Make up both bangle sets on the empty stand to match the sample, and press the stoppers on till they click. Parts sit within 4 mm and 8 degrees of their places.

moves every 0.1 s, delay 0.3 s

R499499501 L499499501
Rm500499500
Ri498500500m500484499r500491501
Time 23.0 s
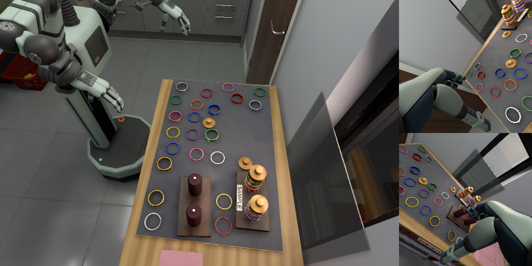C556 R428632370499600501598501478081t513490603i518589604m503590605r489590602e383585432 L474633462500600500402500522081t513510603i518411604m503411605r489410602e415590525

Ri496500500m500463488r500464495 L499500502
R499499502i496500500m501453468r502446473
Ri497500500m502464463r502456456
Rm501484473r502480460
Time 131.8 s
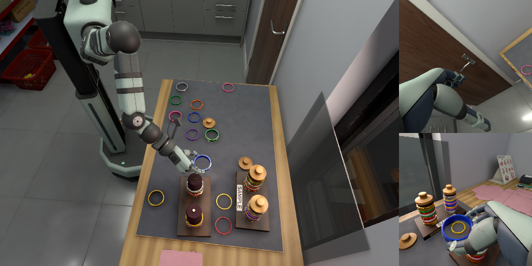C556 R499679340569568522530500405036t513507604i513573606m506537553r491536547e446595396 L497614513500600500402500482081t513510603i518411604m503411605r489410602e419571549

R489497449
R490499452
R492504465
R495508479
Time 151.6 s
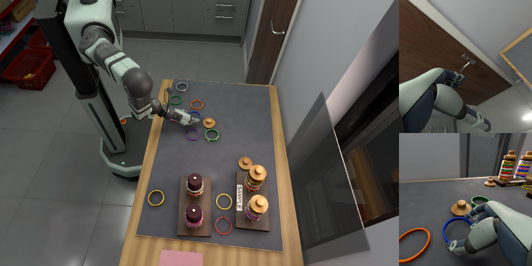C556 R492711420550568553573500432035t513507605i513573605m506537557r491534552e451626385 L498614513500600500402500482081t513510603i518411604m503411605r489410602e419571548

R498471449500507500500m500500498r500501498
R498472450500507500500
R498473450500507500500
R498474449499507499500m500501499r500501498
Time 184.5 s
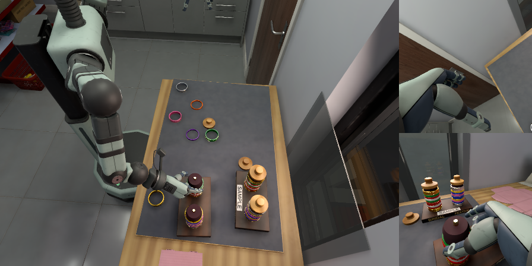C556 R493689330557567548565499424051t514497605i512583606m505537556r492535550e440601348 L497614472500600500401500483081t513510603i518411604m503411605r489410602e419571508

R480476459500512500500m500500502
R478490455500512500500
R474503457500513501500
R471513464500514501500e500515487
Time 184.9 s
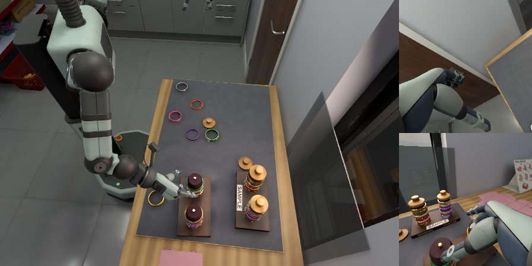C556 R488672320563567539553499415058t513491604i512587604m505537562r492534555e437589356 L497614473500600500401500483081t513510603i518411604m503411605r489410602e419571508

R470525484499512500500e507520488
R469534504499510500500
R472538519500508500500
R475539528500506500500
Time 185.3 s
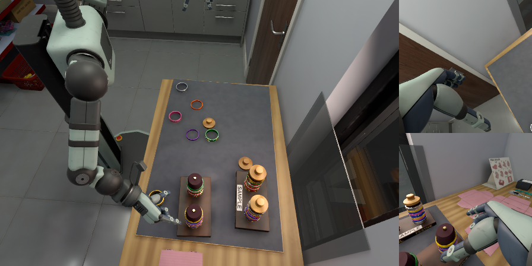C556 R478675302568568527537500407058t513491604i512587604m505536562r492533556e434591351 L497614472500600500401500483081t513510603i518411604m503411605r489410602e419571508

R477539531500504500500
R477539531500504500500
R478538530500504500500e477535473
R479535528500503501500e475539476
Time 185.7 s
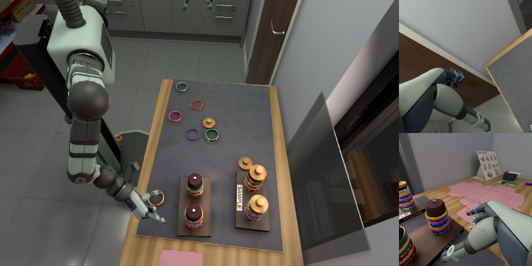C556 R467691310571568519526500404058t513491604i512587604m505536562r492533556e434600344 L497614472500600500401500483081t513510603i518411604m503411605r489410602e419571508

R483528523500502500500
R488519517500502500500
R494510510
hold
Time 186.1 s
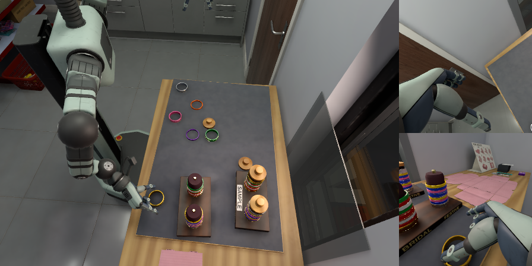C556 R458707322571568515521500402058t513491604i512587604m505536562r492533556e425615334 L497614472500600500401500483081t513510603i518411604m503411605r489410602e419571508

hold
hold
R498499500
hold
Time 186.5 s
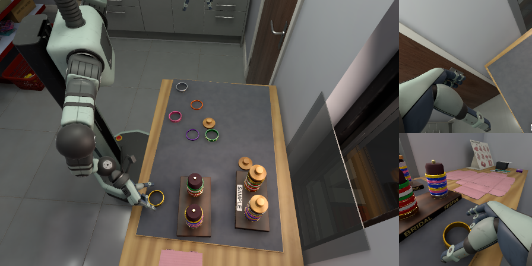C556 R456711325572568514520500402058t513491604i512587604m505536562r492533556e421623331 L497614472500600500401500483081t513510603i518411604m503411605r489410602e419571508

hold
R499503501t500504501i500495501
R499508501t500508502i500493502
R499510501t500504501i500497501
R499509501
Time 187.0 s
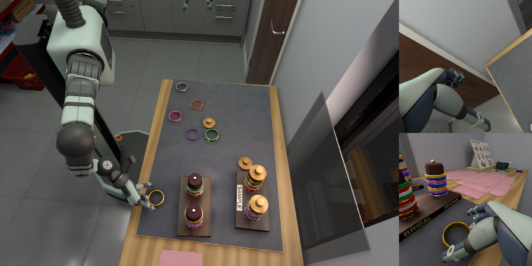C556 R456711325572568514520500402058t513491604i512587604m505536562r492533556e421623331 L497614472500600500401500483081t513510603i518411604m503411605r489410602e419571508

R499506501
hold
hold
hold
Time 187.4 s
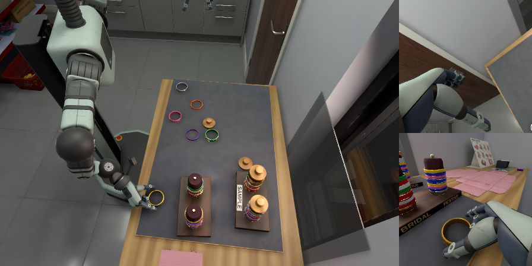C556 R456715325572568514520500402051t513497605i512583606m505536562r492533556e420626330 L497614472500600500401500483081t513510603i518411604m503411605r489410602e419571508

R499501501t500502500i500499500
R499503501t500506500i500495500
Rt500509500i500492500
Rt500510499i500491499
Rt500508499i500491499
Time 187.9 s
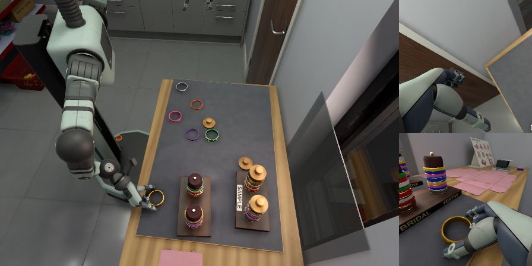C556 R456716325572568514520500402051t513497605i512583606m505536562r492533556e419627329 L497614472500600500401500483081t513510603i518411604m503411605r489410602e419571508

Rt500503500i500498500
Rt500506501i500494501m500500498r500500498
Rt500510500i501491500m500500497
Ri501490500r500500497
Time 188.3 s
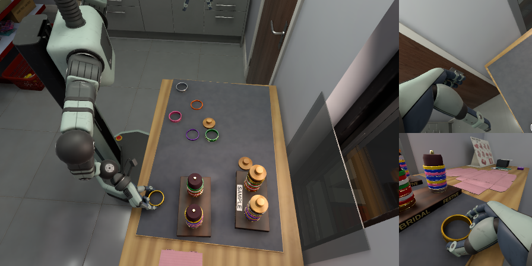C556 R456716325572568514520500402037t513506604i512574605m505536562r492533556e419628329 L497614472500600500401500483081t513510603i518411604m503411605r489410602e419571508

R499498501t501511499i501489499m500500497
R499489501500499500500t501511499m500500497r500500498
R501479501500497500500r500500498
R507467502500494500500m500500497r500500498
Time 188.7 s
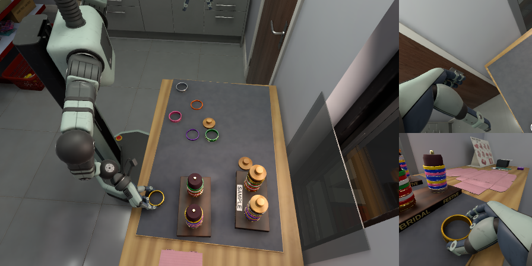C556 R456716325572568514520500402035t512507605i513573606m505536560r492534553e419628329 L497614472500600500401500483081t513510603i518411604m503411605r489410602e419571508

R514458502500491500500
R520454503500489500500m500500498r500500498e522450525
R524454504500488500500m500500498r500500498
R526453504500487499500
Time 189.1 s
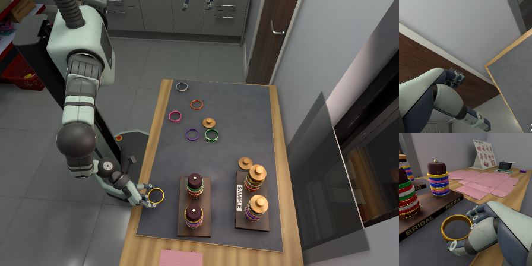C556 R457709325571568518524500403035t513507605i513573605m505536557r492534551e423620332 L497614472500600500401500483081t513510603i518411604m503411605r489410602e419571508

R527456504500487500500
R534462505500486500500m500501499r500501499
R540470506500486499500
R545482506500487499500
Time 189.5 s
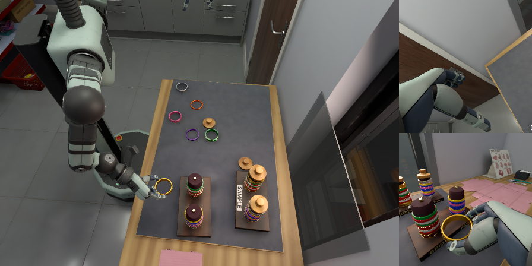C556 R467690327567568530540500408035t513507604i513573605m505537554r492534549e432600344 L497614472500600500401500483081t513510603i518411604m503411605r489410602e419571508

R545493507500488500500
R533503505499490500500r500501499
R519508503499493499500
R507507501
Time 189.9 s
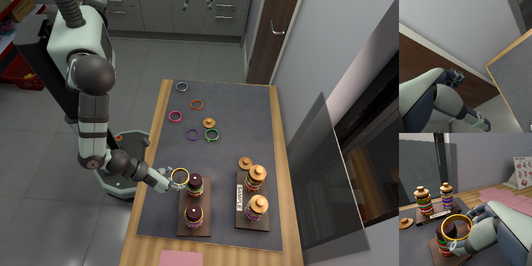C556 R484678329560568542558500418036t513507604i513573605m505537553r492534548e439591356 L497614472500600500401500483081t513510603i518411604m503411605r489410602e419571508

R500502501500499500500
hold
hold
R499506502501500499500
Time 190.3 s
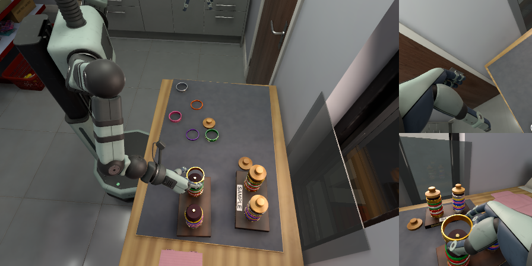C556 R494680331555568548566500425036t513507604i513573605m505537553r492535547e442594355 L497614472500600500401500483081t513510603i518411604m503411605r489410602e419571508

R499513501
R498517500501500499500
R498518500
R499518501
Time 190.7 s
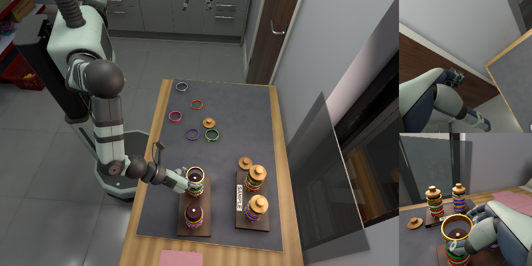C556 R494681331555568549566500425036t513507604i513573605m505537553r492535547e442595355 L497614472500600500401500483081t513510603i518411604m503411605r489410602e419571508

R499516502
R499510501
hold
hold
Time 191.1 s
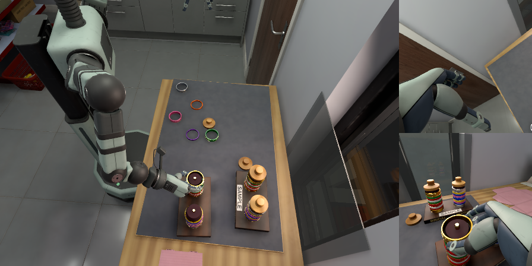C556 R494689331555567550566501425036t513506604i513572605m505537553r492535547e442601350 L497614472500600500401500483081t513510603i518411604m503411605r489410602e419571508

hold
R499499501t500506500i500495500
R499500501t500499500i500499500
R499501501i500501500
hold
Rt500499500i500501500
